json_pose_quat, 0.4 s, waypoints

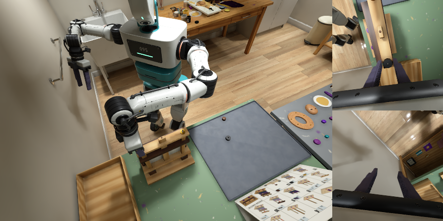R 375 -330 265, 35 0 -94, 0 100 0, 66. L 573 227 323, 0 1 -100, 67 75 0, 37. Base. Camera 715 474 906, -49 -33 -81, -47 88 -8
{"right": {"position": [0.375, -0.330, 0.265], "rotation": [0.176, 0.000, 0.984, 0.000], "gripper": 0.066}, "left": {"position": [0.573, 0.227, 0.323], "rotation": [0.000, -0.356, -0.934, -0.003], "gripper": 0.037}, "base": [0.000, 0.000, 0.000]}

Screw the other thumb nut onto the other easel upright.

{"left": {"position": [0.567, 0.239, 0.352], "rotation": [-0.006, -0.332, -0.943, -0.001]}}
